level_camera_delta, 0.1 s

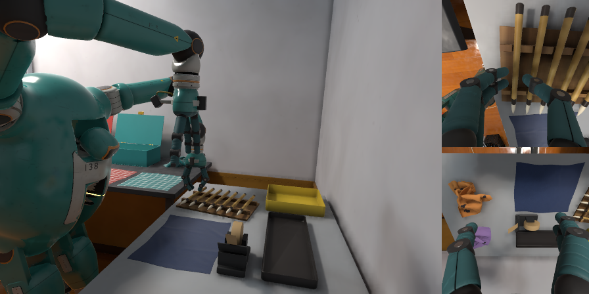R -77 127 645, 0 100 0, 15 0 99, 126, tips 0 -75 146, 12 74 147, -12 74 147. L -89 362 1126, 1 100 0, 93 -1 -37, 22, tips 0 20 146, 12 -19 147, -12 -19 147. Base. Camera 420, 1 17 99, 100 -5 0

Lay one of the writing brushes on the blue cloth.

R500500500 L500508500500500500501t500500500i500500500m500500500 B500500500
